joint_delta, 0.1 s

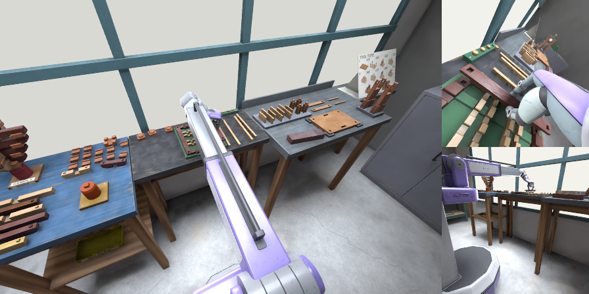R joints 3 95 261 -42 -92 85, 802 -169 877, 0 -9 -100, -2 -100 9, 18, tips 15 30 122, 23 63 123, 7 63 123, -8 28 65, -16 31 56. Torso joints 502. Base. Camera 33 137 1487, 67 -30 -68, -41 -91 0

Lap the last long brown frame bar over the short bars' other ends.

R497499500502499502485t502513496i499494498m500493497r500500498l500500501 B500500500
